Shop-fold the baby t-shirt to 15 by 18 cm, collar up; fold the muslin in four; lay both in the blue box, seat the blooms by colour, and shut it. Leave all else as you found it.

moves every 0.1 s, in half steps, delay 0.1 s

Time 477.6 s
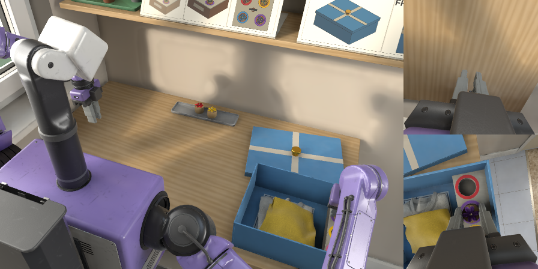C540 R595690399514593535593500464034e549672312 L412684491509600497464501407016e363590433

R500498500
hold
hold
R500500500500500500510
R500502500500500500508
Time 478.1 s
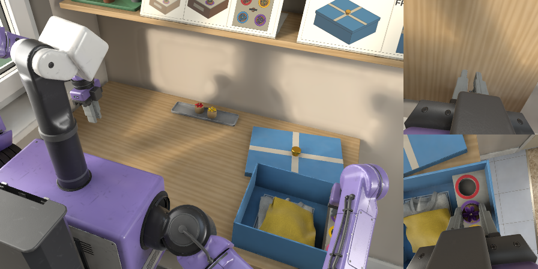C540 R595690399514593535593500464044e549671313 L413684491509600497464501407016e363590433

hold
hold
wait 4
R498498494
R494496487e492512496
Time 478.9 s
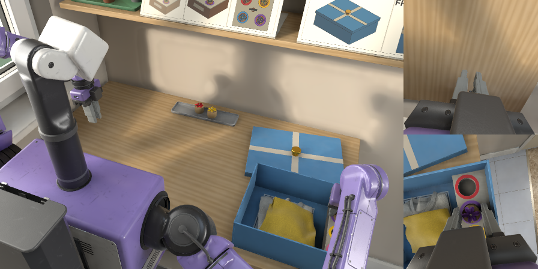C540 R595690399513593535593500464042e549671313 L413684491508600497464501407016e363590433

R490494475
R487494464498500501500
R484494459
R483494454
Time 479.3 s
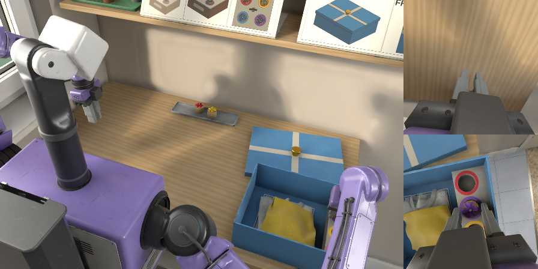C540 R593690396513593535593500464042e546673311 L413684491508600497464501407016e363590433

R481496451496500501500
R481498448494500502500
R480502447493500503500
R480502447493500503500
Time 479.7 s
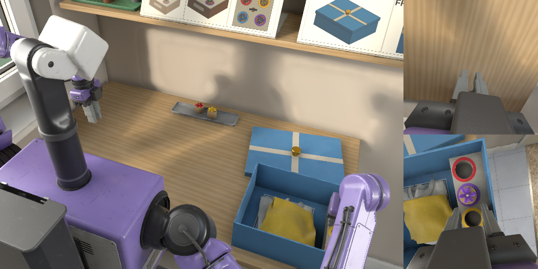C540 R591689389513593533593500464042e543674308 L413684491508600497464501407016e363590433

R480502447493502503500
R478502448
R480502450e464510478
R482506453e462516479
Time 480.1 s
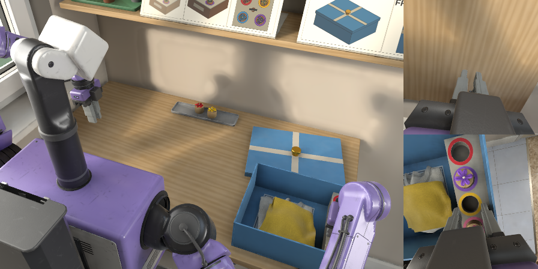C540 R588689382512595530593500463042e538674304 L413684491508600497464501407016e363590433

R484508459497500500500e466516484
R488508466
R491506479
hold
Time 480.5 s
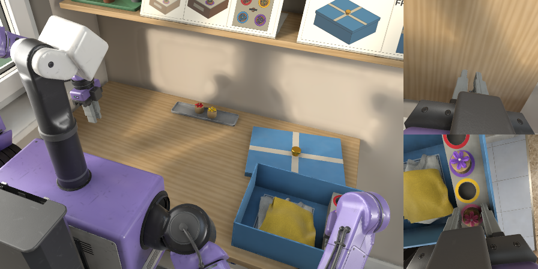C540 R585690375512595529593500463042e533677301 L413684491509600497464501407016e363590433

R496502495
hold
hold
hold
R500500500500500500494
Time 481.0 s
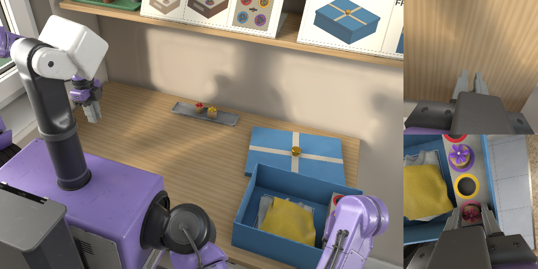C540 R585691374512595529593500463042e531677300 L413684491508600497464501407016e363590433

hold
R500500500500500500494
hold
hold
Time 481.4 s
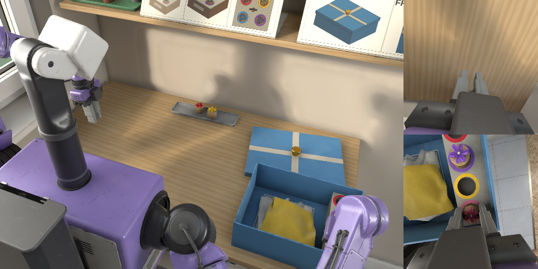C540 R585691374512595529593500463035e531677300 L413684491509600497464501407016e363590433

hold
R500498500500500500494
hold
hold
R500498500
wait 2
R500494500
R500490500
R500484500
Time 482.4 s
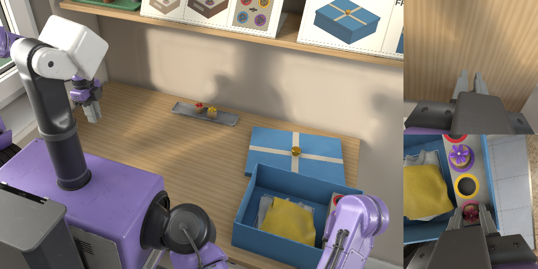C540 R585690374512595529593500463034e531677300 L413684491508600497464501407016e363590433

R500482500
R500484500
hold
R500498500
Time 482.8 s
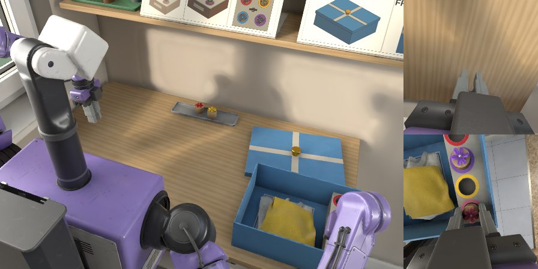C540 R585688374512595529593500463034e532675300 L413684491509600497464501407016e363590433

R500506500
R500512500
R500516500
R500516500
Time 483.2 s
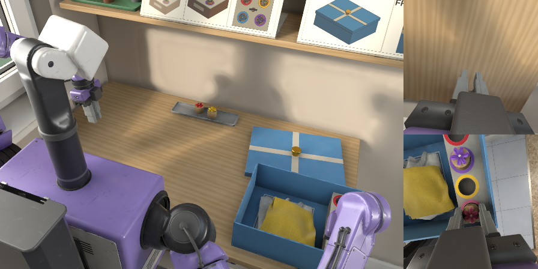C540 R585688374512595529593500463034e532675300 L413684491508600497464501407016e363590433

R500516500
R500516500
R500516500
R500516500
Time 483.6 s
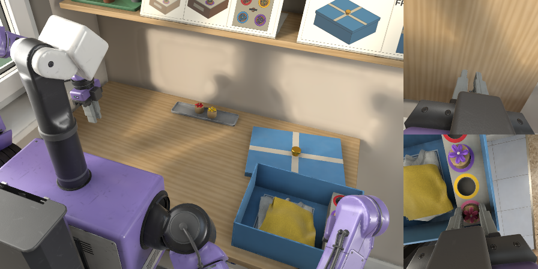C540 R585691374512595529593499463034e531677300 L412684491509600497464501407016e363590433

R500518500
hold
hold
hold
R500514500
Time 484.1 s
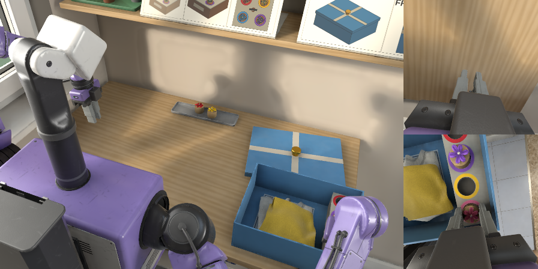C540 R585691374513595529593499463034e531677300 L412684491509600497464501407016e363590433

R500512500
R500506500
R500502500
R500498500
R500496500
hold
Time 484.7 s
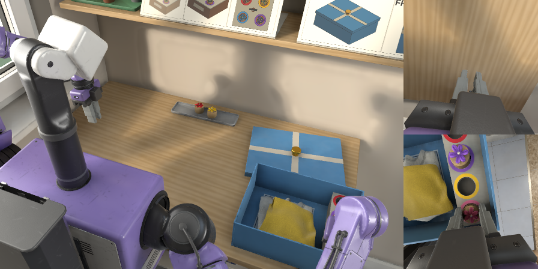C540 R585691374512595529593499463034e531677300 L412684491509600497464501407016e363590433

hold
hold
hold
hold
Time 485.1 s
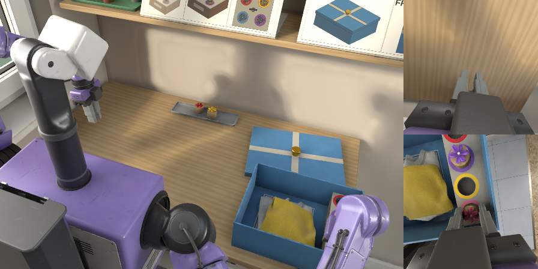C540 R585690374512595529593500463034e531676300 L413684491509600497464501407016e363590433

R500502500
R500506500
R500510500e498514504
R500512500
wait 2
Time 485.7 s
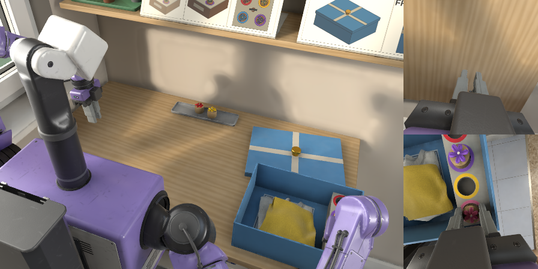C540 R585691373512595529593499463034e531677300 L412684491509600497464501407016e363590433

hold
hold
R500504500
R500500500500500503510
R500500500500500503508
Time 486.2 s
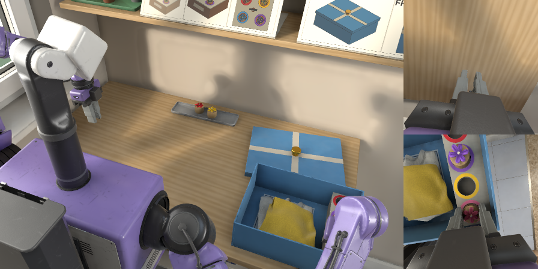C540 R585691373512595529593499463044e531678300 L412684491509600497464501407016e363590433

hold
hold
hold
hold
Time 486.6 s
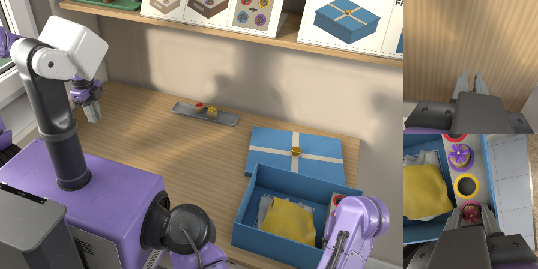C540 R585691373511595529593500463042e531677300 L412684491509600497464501407016e363590433

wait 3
R500494500
R500486500
R500472500
R500462500
